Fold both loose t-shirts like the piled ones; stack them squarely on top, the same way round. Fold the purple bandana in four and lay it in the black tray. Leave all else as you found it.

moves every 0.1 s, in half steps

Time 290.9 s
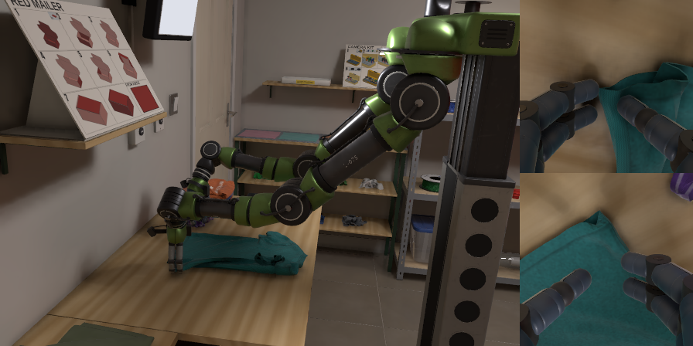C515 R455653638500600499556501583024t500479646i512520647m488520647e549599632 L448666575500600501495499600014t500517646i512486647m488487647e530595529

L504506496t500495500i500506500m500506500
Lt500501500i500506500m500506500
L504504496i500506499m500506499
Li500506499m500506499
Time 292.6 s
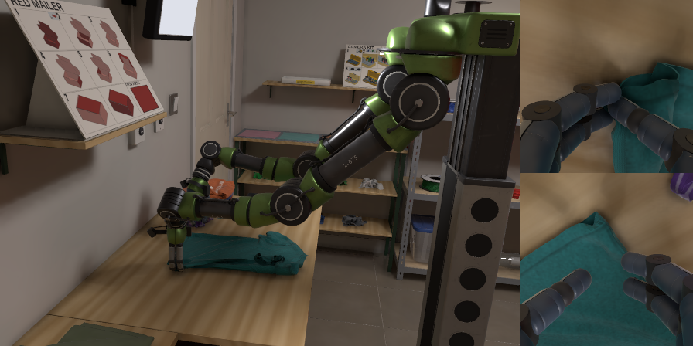C515 R455653638500600499556501583024t500479646i512520647m488520647e549599632 L448667575500600501495499600000t500510643i512502644m488499646e530595529

L500478500496498504500
L498468504494498508500
L496458510492496510500
L494454516488494514500
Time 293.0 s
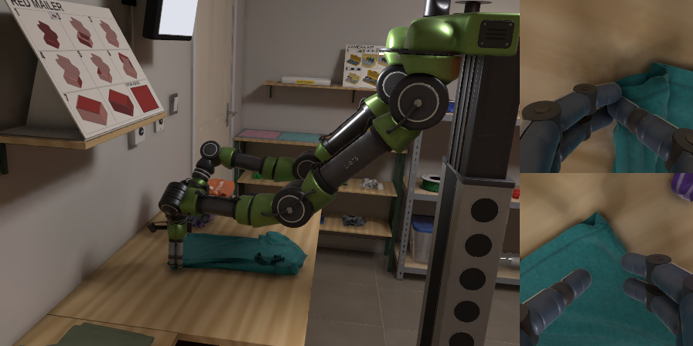C515 R455653638500600500556501583024t500479646i512520647m488520647e549599632 L447663576497600498494502600000t500510643i512502644m488499646e531596530

L491454526484492518500
L491458536479490519500
L493470544477490521500
L495480550477490521500
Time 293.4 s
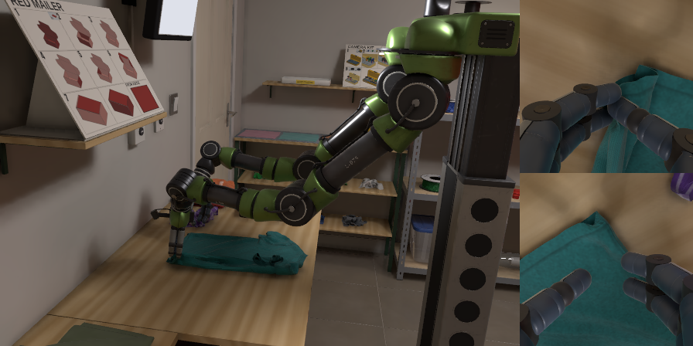C515 R455653638500600500556501583024t500479646i512520647m488520647e549599632 L446657580488598487488511599000t500510643i512503644m488499646e534597534

L497492554477490521500
L499500556477490521500
L503510554477492519500
L505516552480492517500
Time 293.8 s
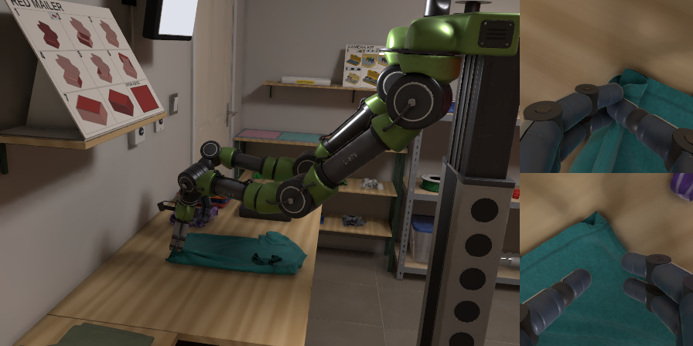C515 R455653638500600500556501583024t500479646i512520647m488520647e549599632 L445656589478594474481522596000t500509643i512504644m488499646e535594542

L505522544482494514500
L505526536484496512500
L503524526
L504520516492500506500
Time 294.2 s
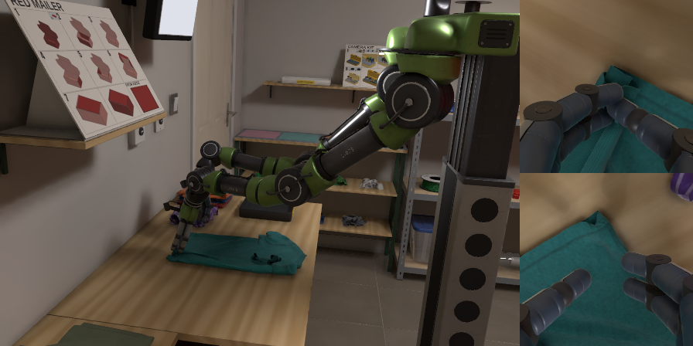C515 R455653638500600499556501583024t500479646i512520647m488520647e549599632 L445660595473590465477529593000t500509643i512504644m488499646e534589549

L504512508
hold
L502500500
hold
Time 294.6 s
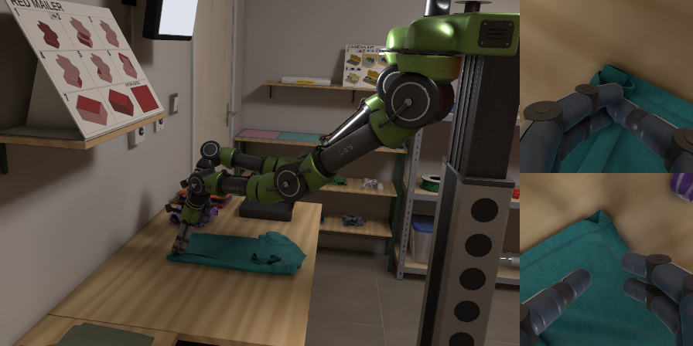C515 R455653638500600499556501583024t500479646i512520647m488520647e549599632 L445662596472589463477531592000t500509643i512504644m488499646e533587551

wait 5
L502496496
hold
hold
L504498496
hold
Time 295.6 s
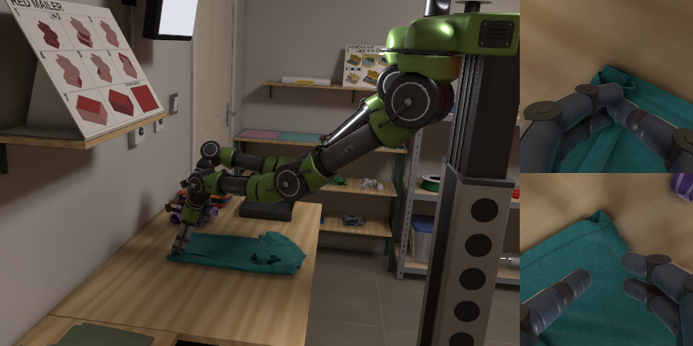C515 R455653638500600499556501583024t500479646i512520647m488520647e549599632 L445662596472589463477531592000t500509643i512504644m488499646e533587551

hold
hold
L502492494502500500500
L500488490504500498500
L500480484508502494500
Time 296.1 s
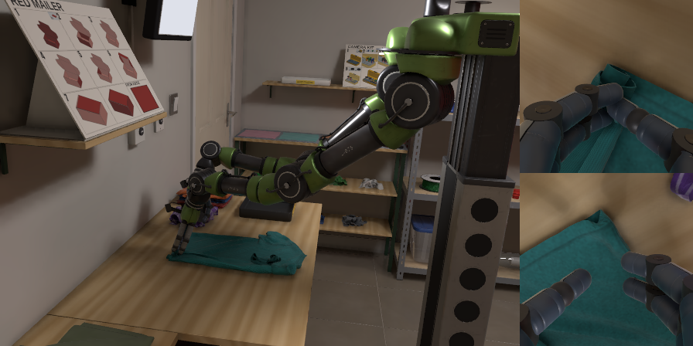C515 R455653638500600499556501583024t500479646i512520647m488520647e549599632 L445661596472589464477530592000t500509643i512504644m488499646e533588550

L499472478512502492500
L499470468516504488500
L499470458520506487500
L499476450522508485500
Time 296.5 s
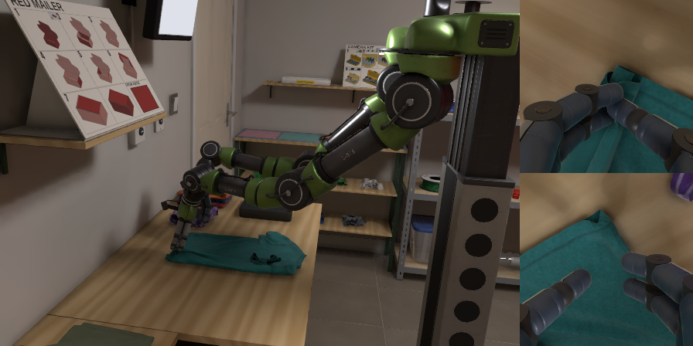C515 R455653638500600499556501583024t500479646i512520647m488520647e549599632 L444657592477593471480524595000t500509643i512504644m488499646e534592545

L501482446522508483500
L501488446522508483500
L501492444522508485500
L501496444522508485500
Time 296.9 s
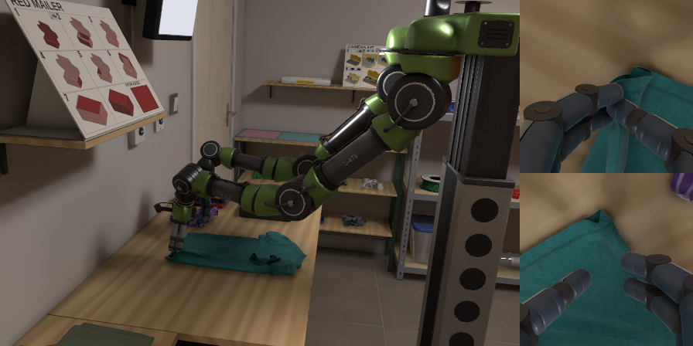C515 R455653638500600499556501583024t500479646i512520647m488520647e549599632 L444655585483597482485515598000t500509643i512504644m488499646e534596537

L503502444522508485500
L503510450520508485500
L503514458518508486500
L503516468514506490500
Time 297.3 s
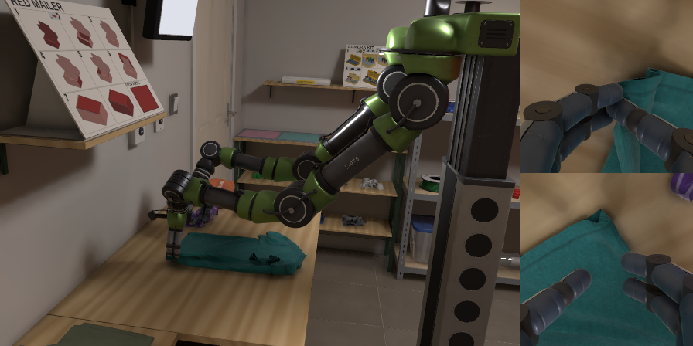C515 R455653638500600499556501583024t500479646i512520647m488520647e549599632 L445657577492600496491504600000t500509643i512504644m488499646e532597530

L503512476512504492500
L502508484
hold
hold
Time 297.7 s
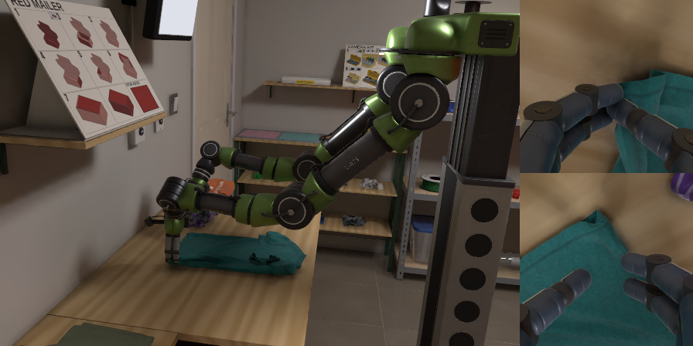C515 R455653638500600500556501583024t500479646i512520647m488520647e549599632 L445659574495600501493499600000t500509643i512504644m488499646e531597528

hold
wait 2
L502492500498500502500
L502484502496498504500
L500474508494498506500
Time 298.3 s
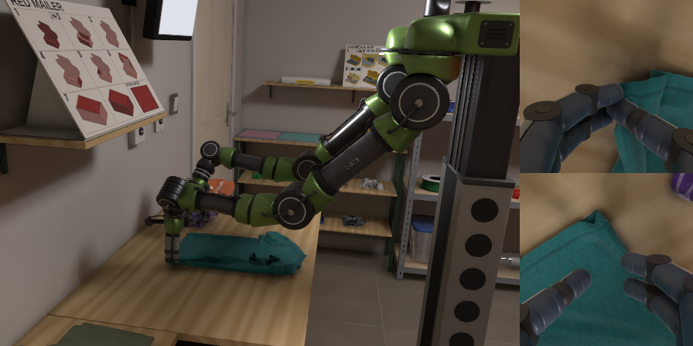C515 R455653638500600500556501583024t500479646i512520647m488520647e549599632 L445658574494600500493499600000t500509643i512504644m488499646e532597528

L500468514490496508500
L497462524486496510500
L497462534480494513500
L499466544478494515500
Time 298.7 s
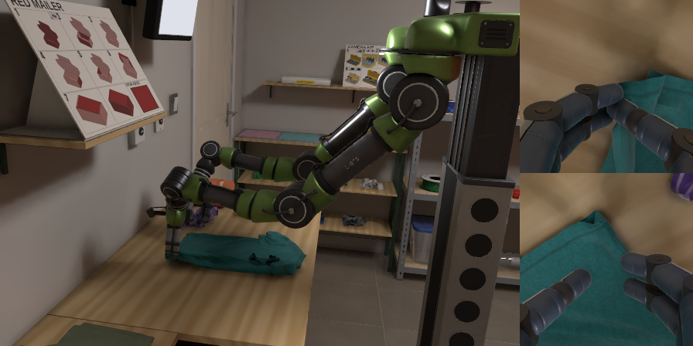C515 R455653638500600500556501583024t500479646i512520647m488520647e549599632 L444653577490599493490506599000t500509643i512504644m488499646e532597531

L501472552476492515500
L503484556476492517500
L504498556476490517500
L506512556478490517500
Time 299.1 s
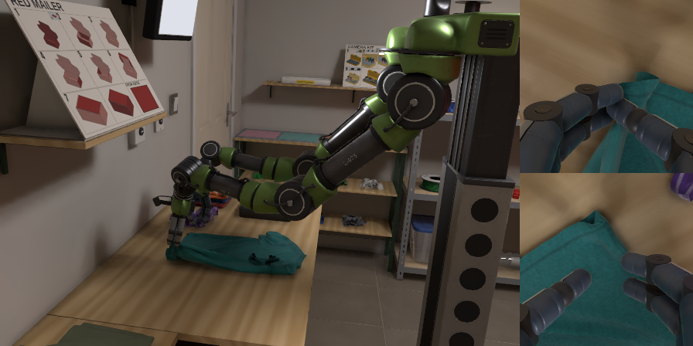C515 R455653638500600500556501583024t500479646i512520647m488520647e549599632 L444650585482596479485518597000t500509643i512504644m488499646e533595539

L507520552480490515500
L509528548482492516500
L509536542482494514500
L509538534486496512500
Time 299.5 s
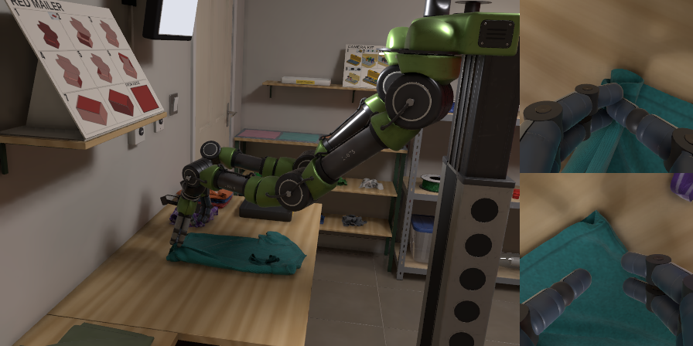C515 R455653638500600500556501583024t500479646i512520647m488520647e549599632 L444654593476592468478527594000t500509643i512504644m488499646e534591546

L507538524488498510500
L506532516492498508500
L506526510
L504514504498500504500
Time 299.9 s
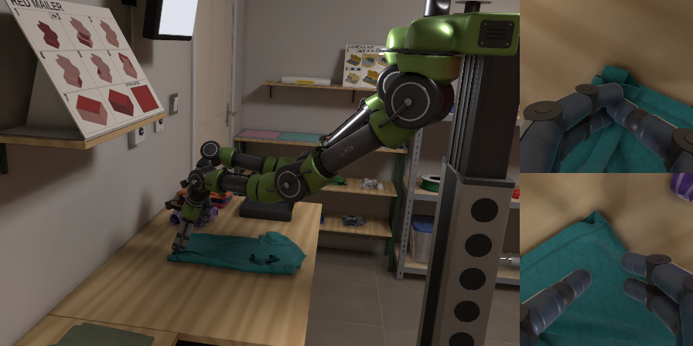C515 R455653638500600499556501583024t500479646i512520647m488520647e549599632 L445660596473588462476532592000t500509643i512504644m488499646e533588551

hold
hold
hold
hold
Lt500484492i500509495m500515492
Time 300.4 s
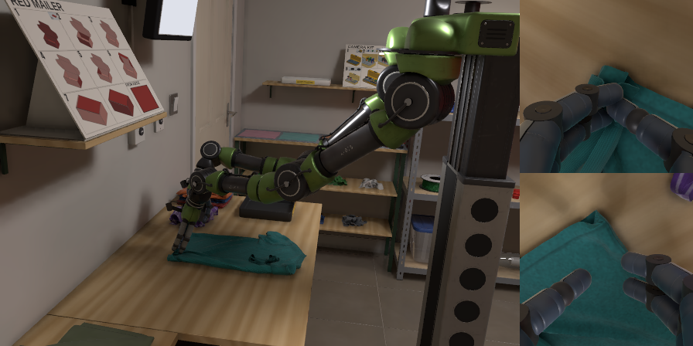C515 R455653638500600499556501583024t500479646i512520647m488520647e549599632 L445661597472588462476532592000t500509643i512504644m488499646e533587551

Lt500490495i500502497m500507495
Lt500501500i500488501m500493499
Lt500510502i500481502m500489500
Lt500512503i500482503m500483501
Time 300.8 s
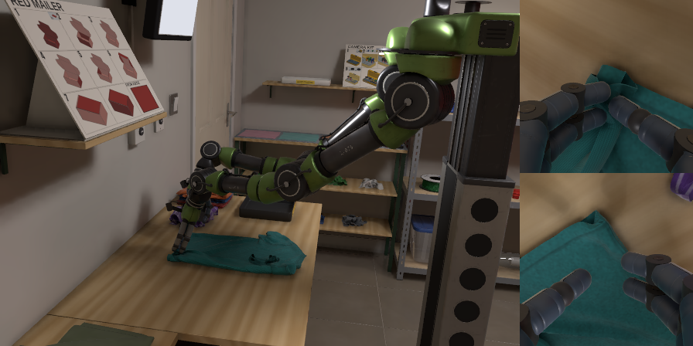C515 R455653638500600499556501583024t500479646i512520647m488520647e549599632 L445661597472588462476532592000t500511643i512494644m488494645e533587551

Lt500510503i500487503
Lt500504501i500494501m500492501
Li500497500
hold
L502500500504500498500
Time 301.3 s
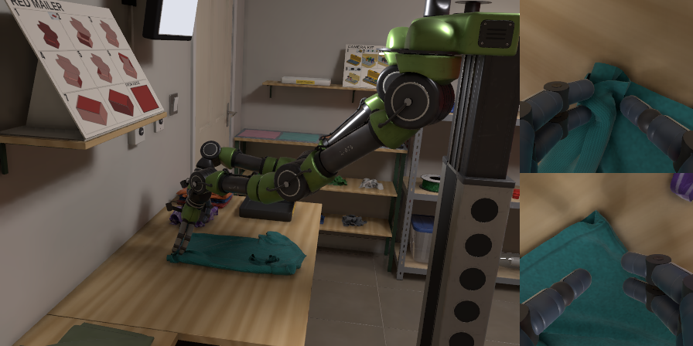C515 R455653638500600499556501583024t500479646i512520647m488520647e549599632 L445661597472588462476532592022t500520645i512482646m488481646e533587551

L504502506510502496500
L504502512518502492500
L506500516524502489500
L507498520530502485500
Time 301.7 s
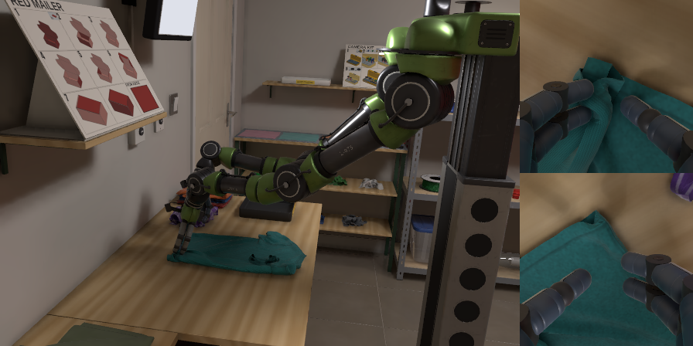C515 R455653638500600499556501583024t500479646i512520647m488520647e549599632 L445662599475592470478524594022t500520645i512481646m488481646e533588550

L511492522536502483500
L517480522537502481500
L526466519534502483500
L532456513528502485500
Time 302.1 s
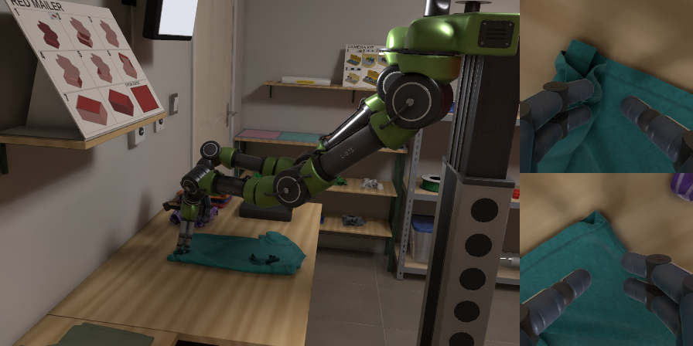C515 R455653638500600499556501583024t500479646i512520647m488520647e549599632 L448659603484598489480508598022t500520645i512481646m488481646e533590546

L540452507522502485500
L548456501514500486500
L554462497510500488500
L560472496506500488500
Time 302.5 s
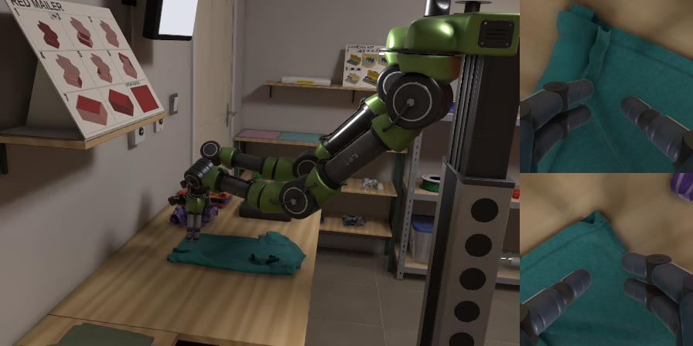C515 R455653638500600499556501583024t500479646i512520647m488520647e549599632 L455652604491600497481501598022t500520645i512481646m488481646e537596542

L562476494504500490500
L564478494504498490500
L566482492502498490500
L566484492502498490500
